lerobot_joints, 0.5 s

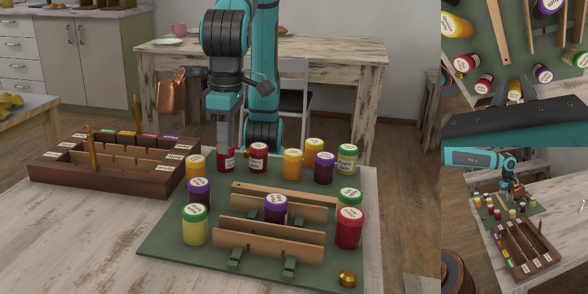R joints -13 7 100 0 73 93, 702 147 124, 0 -1 -100, 99 17 0, 26. Camera 1388 472 467, -82 -40 -42, -44 90 -1
{"j1.pos": -13.0, "j2.pos": 7.0, "j3.pos": 99.7, "j4.pos": -0.5, "j5.pos": 73.3, "j6.pos": 93.4, "grip.pos": 24}

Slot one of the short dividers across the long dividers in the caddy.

{"j1.pos": -23.6, "j2.pos": 13.4, "j3.pos": 91.9, "j4.pos": 0.0, "j5.pos": 74.5, "j6.pos": 104.1, "grip.pos": 24}
